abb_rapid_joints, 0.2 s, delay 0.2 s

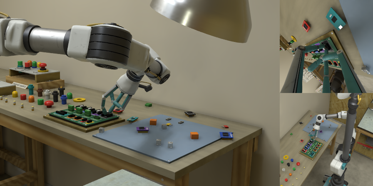R joints 95 75 -108 99 -53 61 -22, 492 -232 30, 1 62 -78, -87 -38 -31, 34, tips 0 -13 199, -38 -22 123, -11 6 201. Torso joints 281. Base. Camera -448 -1244 418, 72 66 -22, 67 -74 2
MoveAbsJ [95.4,75.4,-108.2,98.9,-52.9,60.8,-21.9], vmax, fine, tool0;
g_MoveTo 33.8;
Set_thumb [0.0,-13.3,199.4];
Set_index [-38.2,-22.2,122.8];
Set_middle [-10.7,6.1,200.9];
Set_torso [281.0];
Set_base [0.0,0.0,0.0];

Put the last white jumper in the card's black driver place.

MoveAbsJ [95.1,75.4,-108.3,98.7,-52.9,60.5,-22.2], vmax, fine, tool0;
g_MoveTo 18.9;
Set_thumb [0.0,-7.5,197.7];
Set_index [-37.7,-22.2,123.1];
Set_middle [-4.3,-2.0,197.7];
Set_base [-0.1,0.1,0.0];
